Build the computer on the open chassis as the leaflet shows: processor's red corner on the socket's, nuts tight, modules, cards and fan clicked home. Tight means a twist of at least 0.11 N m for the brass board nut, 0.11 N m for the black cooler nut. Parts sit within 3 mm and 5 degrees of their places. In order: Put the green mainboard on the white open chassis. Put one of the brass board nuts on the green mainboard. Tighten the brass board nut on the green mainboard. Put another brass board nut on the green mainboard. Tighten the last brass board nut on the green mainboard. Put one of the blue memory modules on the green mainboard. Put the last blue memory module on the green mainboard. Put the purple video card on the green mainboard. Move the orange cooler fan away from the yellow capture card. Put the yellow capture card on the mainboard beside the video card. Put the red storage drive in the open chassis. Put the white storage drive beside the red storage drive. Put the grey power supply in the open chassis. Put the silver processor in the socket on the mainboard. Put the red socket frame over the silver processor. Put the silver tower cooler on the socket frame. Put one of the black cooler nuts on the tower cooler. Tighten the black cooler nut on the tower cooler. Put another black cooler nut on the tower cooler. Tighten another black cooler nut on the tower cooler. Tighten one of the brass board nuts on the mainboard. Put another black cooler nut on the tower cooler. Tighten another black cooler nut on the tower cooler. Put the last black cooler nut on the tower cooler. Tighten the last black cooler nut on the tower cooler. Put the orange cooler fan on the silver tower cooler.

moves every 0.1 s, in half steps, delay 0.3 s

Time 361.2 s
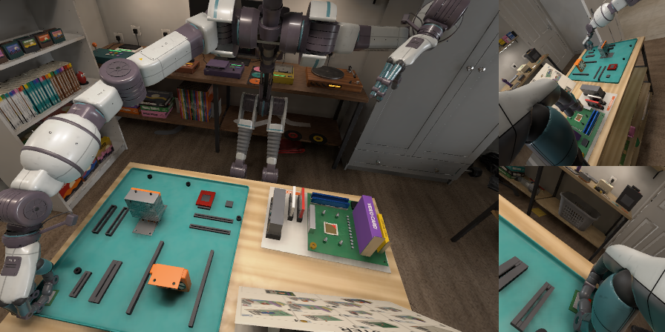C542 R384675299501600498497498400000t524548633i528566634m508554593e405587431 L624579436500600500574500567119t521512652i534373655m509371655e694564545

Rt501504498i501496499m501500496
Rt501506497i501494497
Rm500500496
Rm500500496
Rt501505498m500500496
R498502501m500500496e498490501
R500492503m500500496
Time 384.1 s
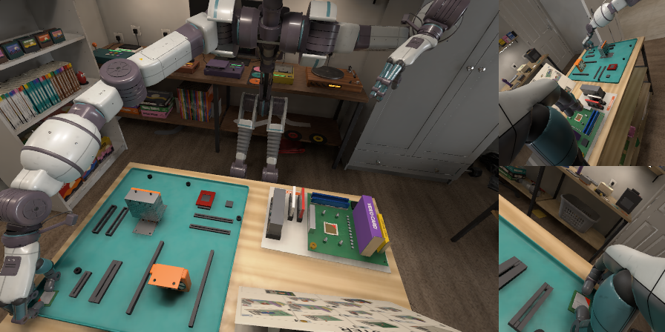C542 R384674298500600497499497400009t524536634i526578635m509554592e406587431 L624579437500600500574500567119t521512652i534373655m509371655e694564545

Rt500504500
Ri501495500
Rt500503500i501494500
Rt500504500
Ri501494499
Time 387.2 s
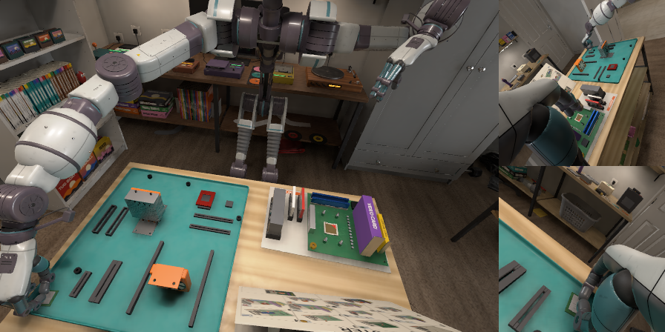C542 R384670299499600498499498400000t525544639i526571643m509555582e403583432 L624579436500600500574500567119t521512652i534373655m509371655e694564545

R499486511504500499500t501493501i499515500
R499486514i500503500
R498486517503500500500i500499500
R500490521504500499500i500497500
R501494523504500499500
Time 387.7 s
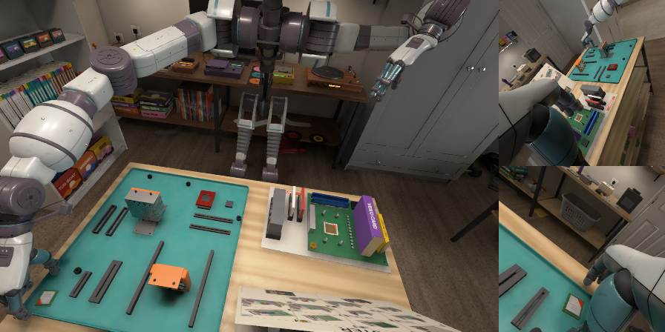C542 R384666301500600500499500400056t522507653i521613655m509554593e399579434 L624579436500600500574500567119t521512652i534373655m509371655e694564545

R498498523506500501500
R500500521506500501500
R501502520504500499500
R498502520504500499500
R501504520504500499500e490486506
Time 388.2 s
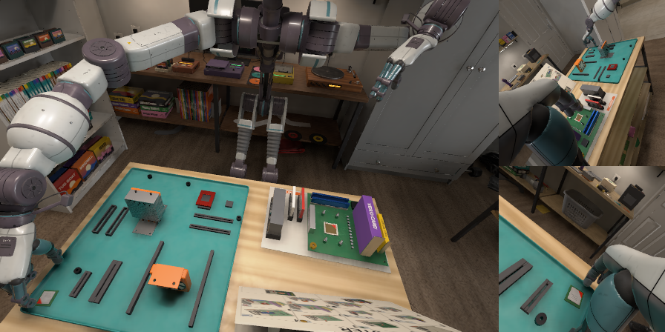C542 R384664307499600504499504400056t522506653i521610654m509554593e393575438 L624579436500600500574500567119t521512652i534373655m509371655e694564545

R500506516504500499500e494490505
R499508508
R500510503
R500512500
R500508500
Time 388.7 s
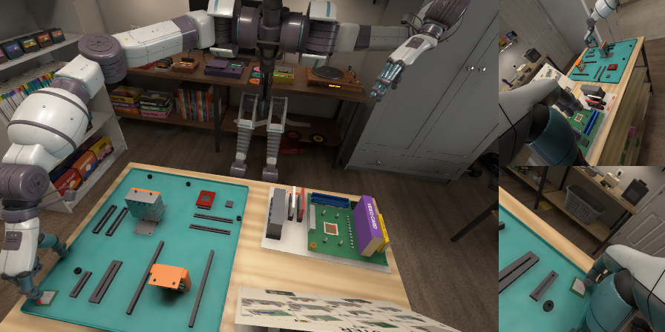C542 R383665311500600507499507400056t522506653i521610654m509554593e390572441 L624579436500600500574500567119t521512652i534373655m509371655e694564545

R500504500
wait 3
R500502500
R500504500
R500504500
R500504500
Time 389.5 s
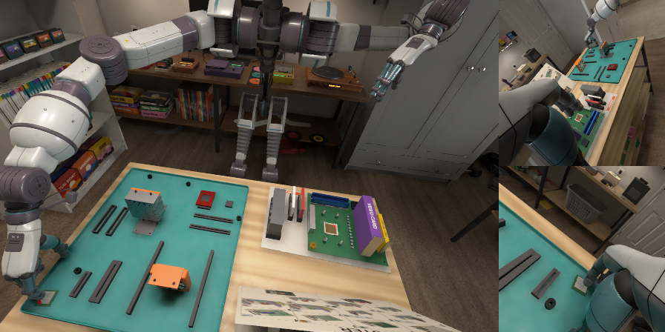C542 R384667312500600507499507400056t522506653i521610654m509554593e390574441 L624579436500600500574500567119t521512652i534373655m509371655e694564545

hold
R500504500
R500504500
R500504503
R501502504
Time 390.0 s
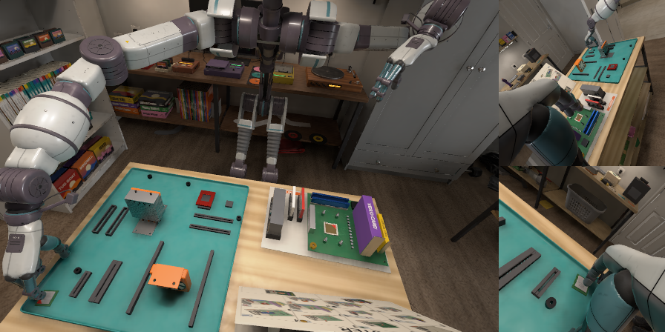C542 R383667312500600507499507400056t522506653i521610654m509554593e391574441 L624579436500600500574500567119t521512652i534373655m509371655e694564545

R502502509
R503504510
R502504512
R503504510
R502504509
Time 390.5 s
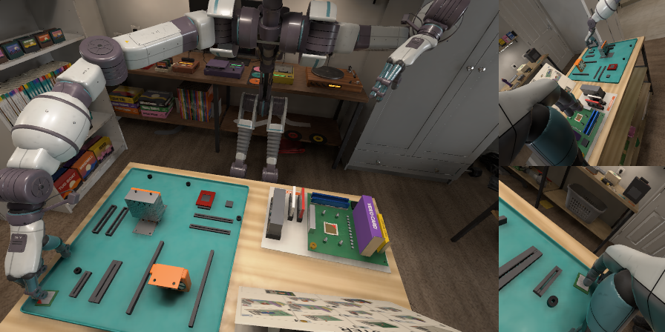C542 R384668313500600507499507400056t522506653i521610654m509554593e390574442 L624579436500600500574500567119t521512652i534373655m509371655e694564545

R502504509
R502504512
R502504512i501497501
R502502512
R503502510
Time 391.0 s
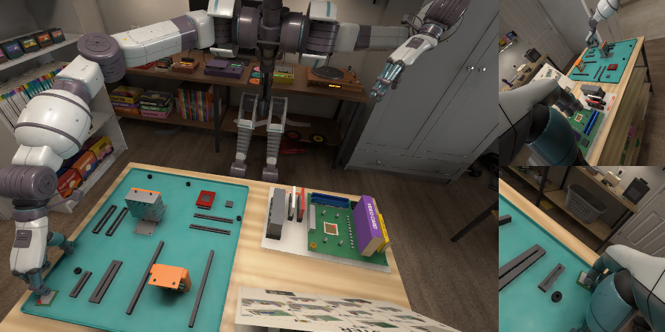C542 R384668315500600506499506400057t522506653i521612654m509554593e387573444 L624579436500600500574500567119t521512652i534373655m509371655e694564545

R502504509i501496500
R501500504i500499500
Ri500501500
hold
hold
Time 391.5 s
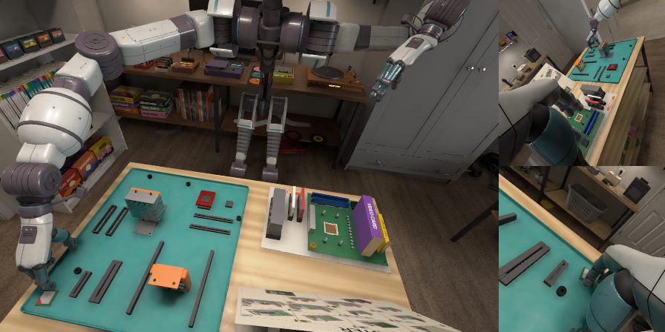C542 R385669318500600507499507400055t522506653i522608655m509554593e385572447 L624579436500600500574500567119t521512652i534373655m509371655e694564545

R497494497t500501500
R495486494t500505500i500496500
R495482491497500500500t500507499i500493497
R494484490t500509493i500490492
R489492483496500501500t501511485i501491487
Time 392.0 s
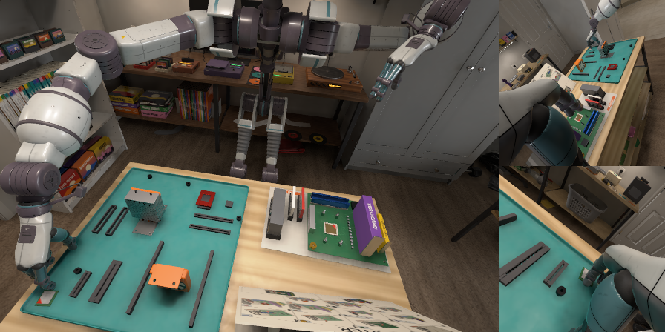C542 R385668318500600507499507400055t522506653i522610655m509554593e385572446 L624579436500600500574500567119t521512652i534373655m509371655e694564545

R484498474494500499500t502511482i502491484
R483502470494500499500t501505489i502492487
R484500469493500501500t501504493i501496493
R486500477t501504497i500501501
R490498485496500501500t501507497i500500502m500500499
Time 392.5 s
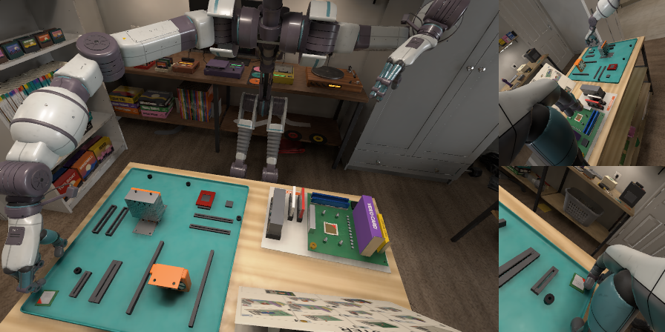C542 R382665313500600504499504400031t524522638i524594639m509554593e386573445 L624579436500600500574500567119t521512652i534373655m509371655e694564545

R494498487496500501500t500501499i500498499m499500500
R494502490t499498502i500499499
R495502494497500500500t500501499i501496497m500500498
Rt500499500i500500499m500500501
Rt500500499
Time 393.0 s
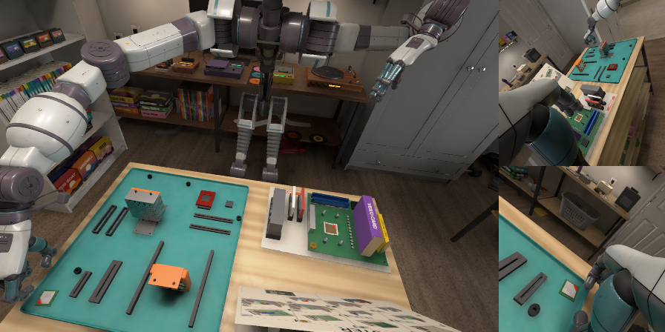C542 R379665307500600500499500400025t524527633i524591636m508554592e391577441 L624579436500600500574500567119t521512652i534373655m509371655e694564545

Rt500499500
hold
hold
R503494500t500496502i499504502
R505490503503500500500t497493508i498507508
R504488505t497490513i497509513
